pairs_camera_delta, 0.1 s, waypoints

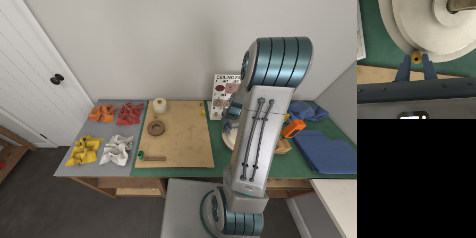R 276 58 767, 0 64 77, 22 75 -63, 22. Base. Camera 717, 0 -64 -77

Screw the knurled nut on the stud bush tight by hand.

position x=+0 y=+0 z=+0 rotation rx=+0.0 ry=+0.2 rz=+0.3 grip=-4 | base forward=+0 left=+0 turn_left=+0.0
